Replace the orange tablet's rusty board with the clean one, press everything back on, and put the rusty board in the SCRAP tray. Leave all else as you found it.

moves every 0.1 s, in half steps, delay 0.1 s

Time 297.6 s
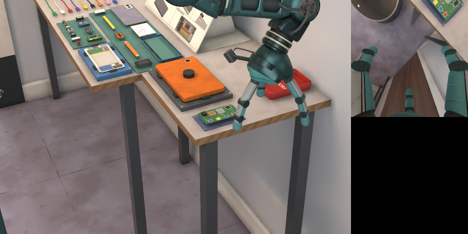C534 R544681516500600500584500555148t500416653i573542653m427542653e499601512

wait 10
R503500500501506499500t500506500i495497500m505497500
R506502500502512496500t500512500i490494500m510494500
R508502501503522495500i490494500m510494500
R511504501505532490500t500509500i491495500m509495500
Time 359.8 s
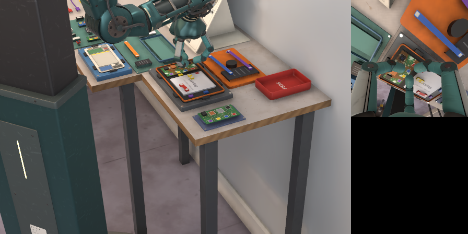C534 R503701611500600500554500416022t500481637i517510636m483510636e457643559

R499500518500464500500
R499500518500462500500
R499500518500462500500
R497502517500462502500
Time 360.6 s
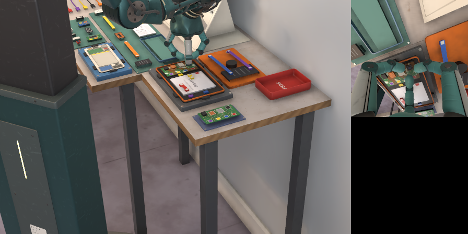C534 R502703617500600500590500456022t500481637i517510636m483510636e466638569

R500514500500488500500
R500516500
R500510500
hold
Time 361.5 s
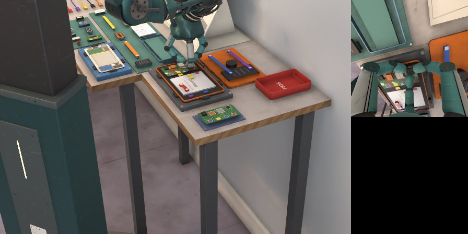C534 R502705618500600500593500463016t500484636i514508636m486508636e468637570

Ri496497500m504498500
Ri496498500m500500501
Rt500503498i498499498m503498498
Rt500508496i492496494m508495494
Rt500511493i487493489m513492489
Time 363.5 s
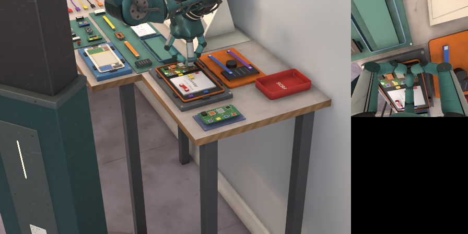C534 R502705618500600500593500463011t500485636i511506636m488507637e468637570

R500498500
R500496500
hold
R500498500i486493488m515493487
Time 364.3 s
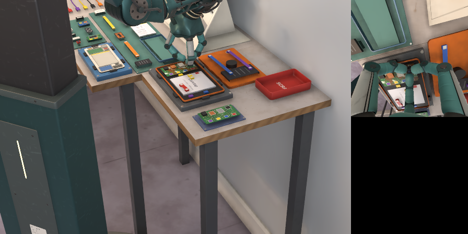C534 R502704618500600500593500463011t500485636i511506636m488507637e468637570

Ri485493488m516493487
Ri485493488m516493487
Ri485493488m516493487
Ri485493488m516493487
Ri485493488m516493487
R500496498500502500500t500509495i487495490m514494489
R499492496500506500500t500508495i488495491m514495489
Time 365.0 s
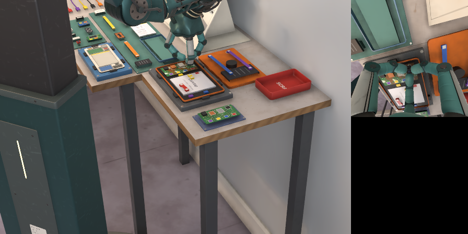C534 R502703618500600500593500463011t500485636i511506636m488507637e467637570

R502490489500512500500t500507496i489496492m513495490
R506492478500520500500i489496491m512496490
R510494468500526500500i489496492m512496491
R513498461500532500500t500506496i489496492m512496491
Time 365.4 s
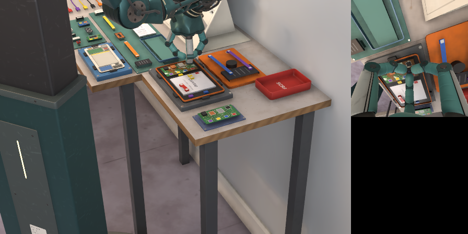C534 R503701615500600500590500456011t500485636i511506636m488507637e466639568

R514500457500536500500t500506497i490497493m512496491
R514500455500536500500i490497493m512496491
R514500455500536500500i490497493m512496491
R514500457500536500500i490497493m512496491
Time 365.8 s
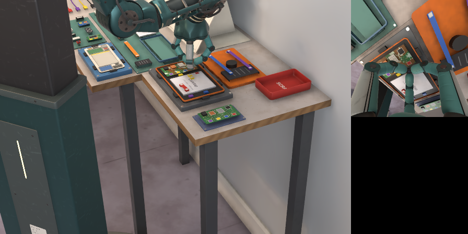C534 R506701606500600500576500435011t500485636i511506636m488507637e462641561

R514500457498536500500i490497493m512496491
R516500456498536498500i490497493m512496491
R514502455500536498500i490497493m512496491
R514500455500538500500t500505497i490497493m512496491
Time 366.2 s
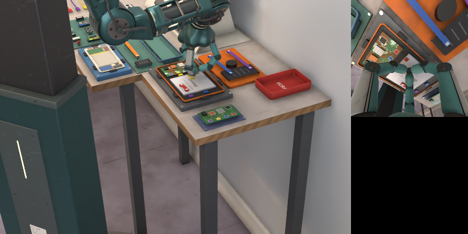C534 R509701597500600500556500417011t500485636i511506636m488507637e458643556

R514502457500536500500i490497493m512497491
R513504461500532500500i490497493m512497491
R508510470500526500500i490497493m512497491
R505514483498520498500i490497493m512497491
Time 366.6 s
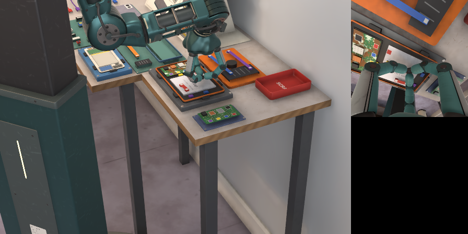C534 R511702588500600501533501406011t500485636i511506636m488507637e454644552

R503516493498512498500i490497493m512497491
R502516500i490497493m512497491
R500514500i490497493m512497491
Ri490497493m512497491
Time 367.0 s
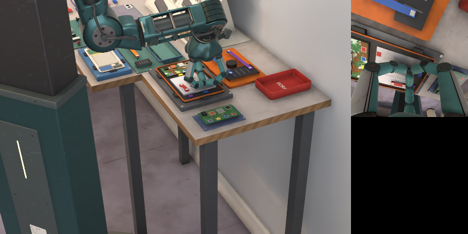C534 R512705586500600500523500403011t500485636i511506636m488507637e453644552

Ri490497493m512497492
Ri490497493m512497492
Rt500505498i490497493m512497492
Rt500502499i494498497m506498496
Rt500500499i499500500m501500500
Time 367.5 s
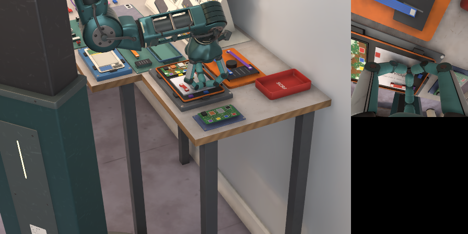C534 R512705586500600500523500403011t500485636i511506636m488507636e453644552

Rt500499500i501500500m499500500
Rt500498500i502501500m498501500
Rt500498500i503502500m497502500
Rt500497500i503502500m497502500
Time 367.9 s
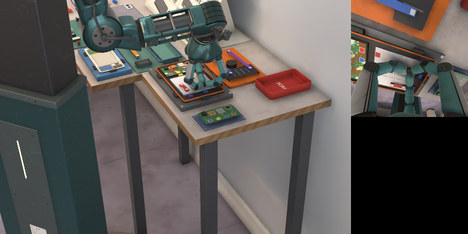C534 R512705586500600500524500403013t500484636i512507636m488507636e453644552

Rt500493500i508505500m493504500
Rt500493501i508505501m493504501
Rt500493501i508505501m493504501
Rm495503501
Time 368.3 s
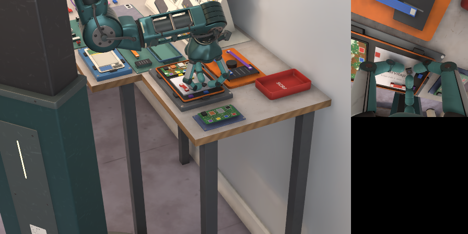C534 R512706586500600500524500403025t500478636i518510636m482510636e453644552

R500496500
R500488500t500501501i500500501m500500501
R497480507500494500500t500505499i497498499m503498499
R493480518500486500500t500508497i492496496m508495496
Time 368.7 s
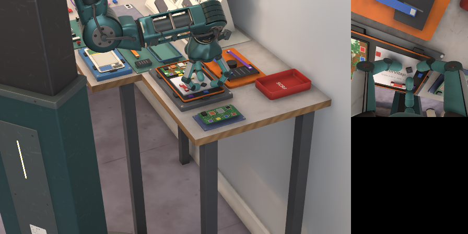C534 R512705586500600500524500403035t500474637i522513637m478513636e452644552

R486484531500478500500t500501499i499499499m501499499
R476492545500470502500t500502499i497498498m503498498
R472498554500464502500t500498502i502501502m498501502
R470500557500462500500
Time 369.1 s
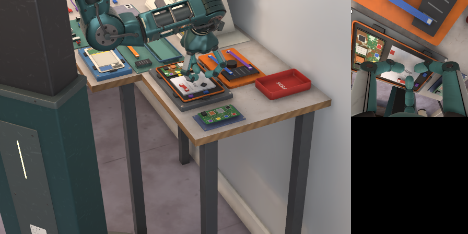C534 R509701592500600500538500408025t500479635i518510635m482510635e454644553

R470500557500462500500
R470500555500464500500
R470500555502464502500
R472502556502464502500
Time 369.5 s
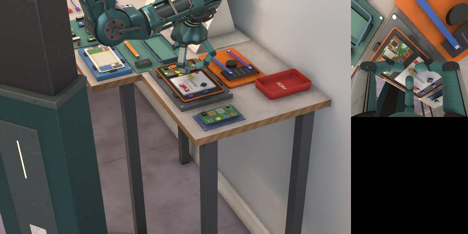C534 R503701604500600499562499421027t500478637i519511636m481511636e456643557

R476508547500468502500
R484516534500474500500
R491520516500484500500
R497520507502492500500
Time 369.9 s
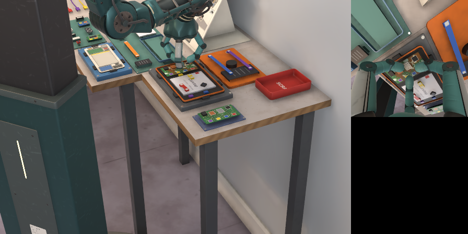C534 R498703613500600499578500438027t500478637i519511636m481511636e459642563

R500514500
R500506498
hold
hold
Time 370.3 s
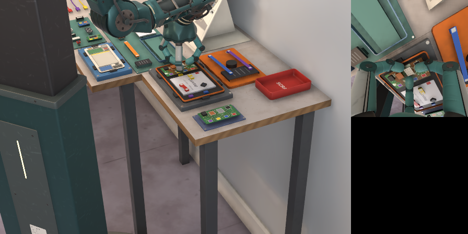C534 R497706614500600500581500441026t500479636i519511636m482511636e460641564

Rt500505501i496498501m504498501
hold
Rt500505500
Rt500499500i496497500m499500500
Ri495497500
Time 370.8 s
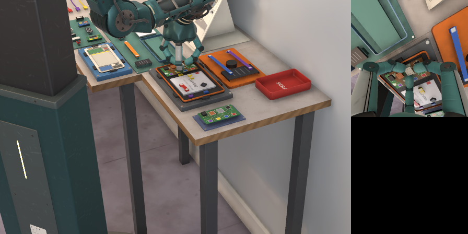C534 R497705614500600501581500441021t500482637i516509637m483510637e460641563

hold
Ri496498500
Ri496498500
Rt500502499i498499499m502499499
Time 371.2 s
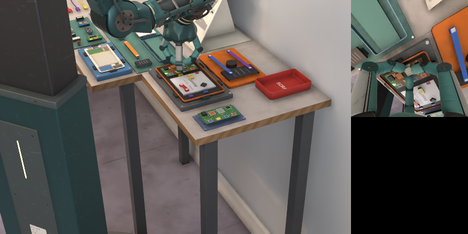C534 R498706614500600501581500441017t500481636i510506636m483510636e460641563

Rt500503498i497498497m504497497
Rt500504498i496498497m505497498
R498500498m505497498
R498498498t500504498i495497497m506497497
Rt500505498m506496497
R498498498t500505497i494497496m507496496
hold
R498498498t500506496i493496495m509495494
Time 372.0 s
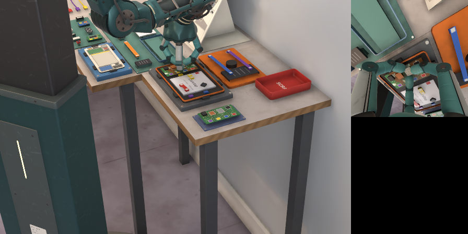C534 R498705614500600500581500441017t500481637i510506636m483510636e460641563

Rt500507496i492495494
R498496498t500508495m510494493
Ri491495493m511494493
hold
R498494498t500509494i490494492m512493491
hold
Rt500510493i488493491m513492490
R500498498
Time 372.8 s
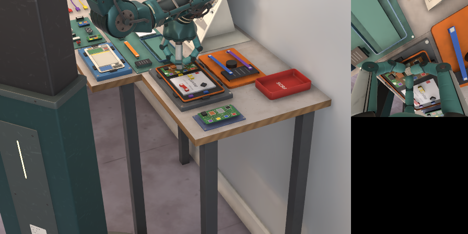C534 R497705614500600500581500441017t500481637i510506636m483510636e459641563

R500498500t500511492i487493490m515492489
hold
R500496500
R500496500
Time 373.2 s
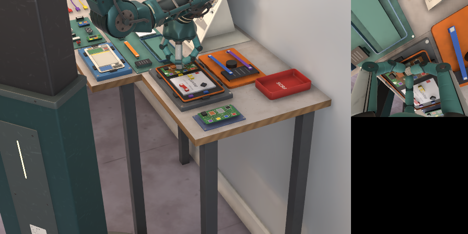C534 R497704614500600500581500441017t500481637i510506636m483510636e459641563

R500496500
hold
R500496500
hold
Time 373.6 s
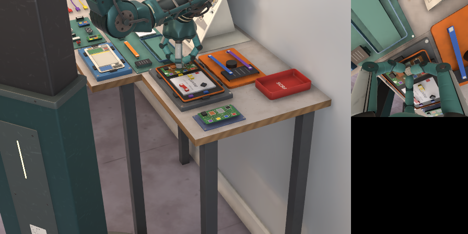C534 R497704614500600500581500441017t500481637i510506636m483510636e459641563

R500498500
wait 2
R502496498500504500500t500510493i489494492m514492490
R505490495500510500500m513493490
R510490486500518500500t500509494i490495493m512493491
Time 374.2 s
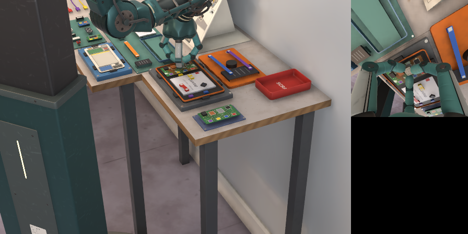C534 R497703614500600500580500440017t500481637i510506636m483510637e459641563

R516492477500524500500i491495494m512494491
R522496467500530500500m511494492
R525498461500534500500t500508494
R527500458498536500500i492495494m511494492
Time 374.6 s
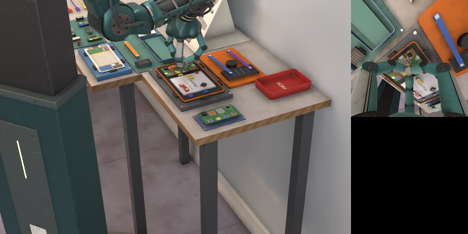C534 R500701611500600500571500430017t500481637i510506636m483510636e458642560

R529500460500536500500m511494492
R529502460500536500500t500508495i492496495m511494492
R527502460500536500500m511494492
R525502463498534498500t500506496i495497497m508496494
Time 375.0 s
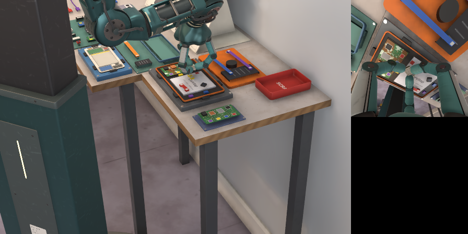C534 R506701601499600501548501412017t500481637i510506636m483510637e456643556

R522504467498530498500
R514510479500524500500
R508514488500516500500
R503516495500508498500
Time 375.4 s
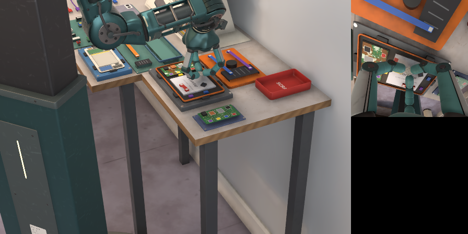C534 R511702594500600500527500404017t500481637i510506636m483510636e454644554

R500516500
hold
R500504500
hold
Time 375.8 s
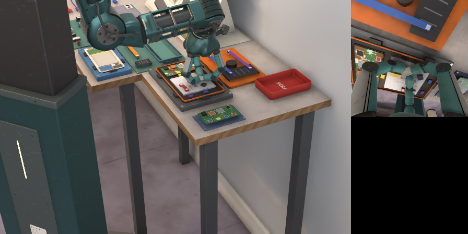C534 R511705594500600500523500403017t500481637i510506636m483510636e454644553

hold
Rt500504497i497498498m506497496
Rt500501499i499499499m502499499
Rt500499500i501500500m499500500
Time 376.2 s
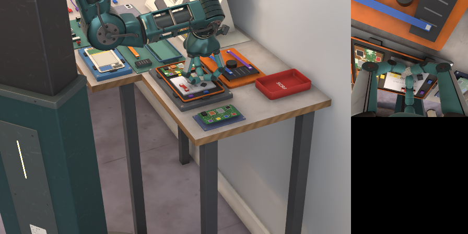C534 R511705594500600500524500403017t500481637i510506636m483510636e454644553

Rt500498500i501501500m499501500
Rt500498500i502501500m498501500
Rt500497500i503502500m497501500
Ri502501500
hold
R500498500
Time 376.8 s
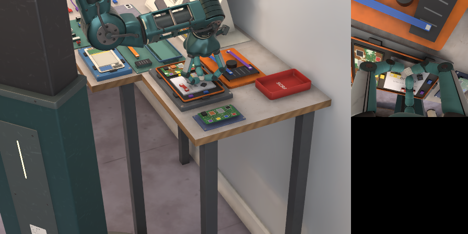C534 R511705594500600500524500403023t500478636i513507636m481511636e454644553

R500492500
R498484500500498500500t500501500i503502500m501500500
R491480508500490502500t500502500i505503500m502499500
R483482516500482502500
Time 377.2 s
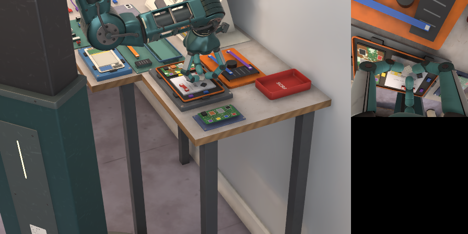C534 R511703594500600500525500403024t500478636i514508636m480511636e454644553

R474490525500474500500
R465496531500466500500
R462498536500462500500
R462500536500462500500
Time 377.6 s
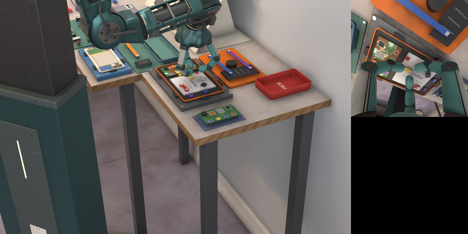C534 R505701599500600500545500411024t500480636i518510636m482510636e454644554

R462500536500464500500
R462500536500464500500
R462502536500464502500
R464506533500464502500
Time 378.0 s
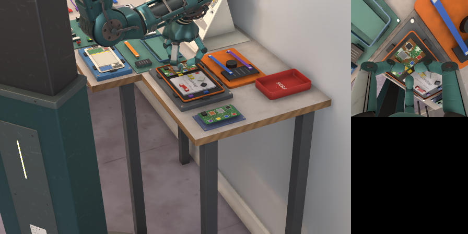C534 R497701607501600500567499426024t500480636i518510636m482510636e454643557

R472512526500470500500
R485520515500478500500
R495520507
R498518502
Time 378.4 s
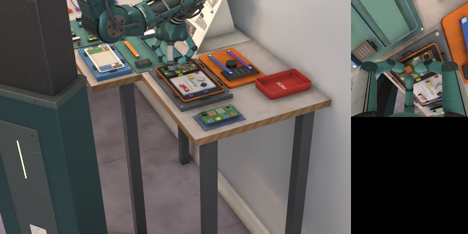C534 R492704612500600500580500440024t500480636i518510636m482510636e455643560

hold
R500504498
Ri500500501
hold
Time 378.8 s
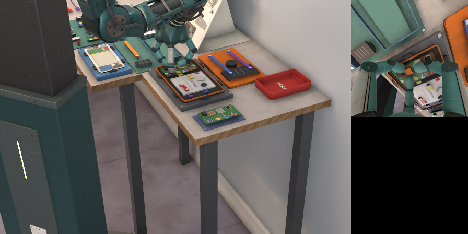C534 R492706612500600500580500440024t500480636i518510636m482510636e455643560

Rt500502501i498499501m502499501
Rt500504501i496498501m504498501
Rt500504500
Rt500504500i496498500m504498500
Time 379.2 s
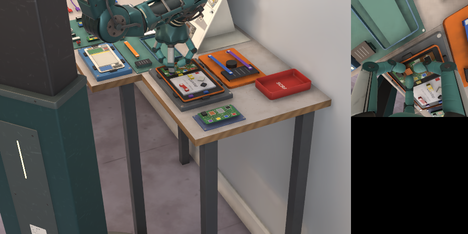C534 R492705612500600500580500440019t500482636i515509636m484509636e455643560

Rt500499500i496497500m501500500
Ri496497500
Ri496498500
Ri496498500
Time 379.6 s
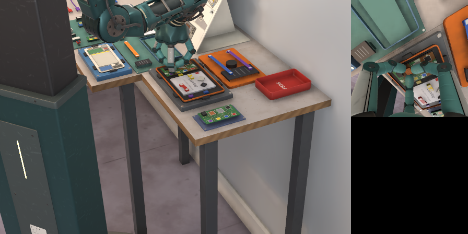C534 R492706612500600500580500440015t500483636i511506636m485509636e455643560

Ri498499500
Rt500504498i496497497m505497497
Rt500508495i490494492m511494493
Rt500511493i486492488m515491489
hold
R498502498
R498498498
Rt500511493
R500498500
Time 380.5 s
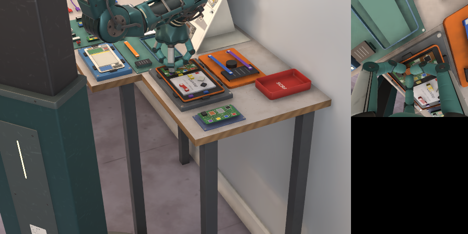C534 R492705612500600500580500440013t500483636i509505636m485509636e455643560

hold
hold
R500498500
hold
hold
